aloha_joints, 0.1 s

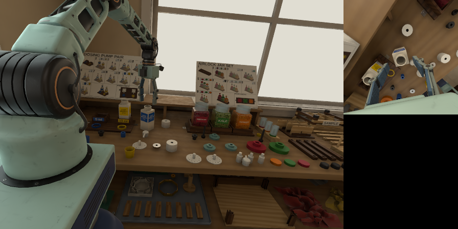R joints -1 49 -22 68 17 66 13, 636 -123 1036, 0 -1 -100, -56 -83 1, 80. Torso joints 443. Base. Camera -255 -218 1289, 94 -4 -35, -2 -100 8
[-0.010, 0.862, -0.379, 1.183, 0.304, 1.154, 0.227, 0.58, 0.443, 0.000, 0.000, 0.000]

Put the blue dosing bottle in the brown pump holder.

[-0.005, 0.902, -0.366, 1.202, 0.313, 1.095, 0.221, 0.58, 0.443, 0.000, 0.000, 0.000]
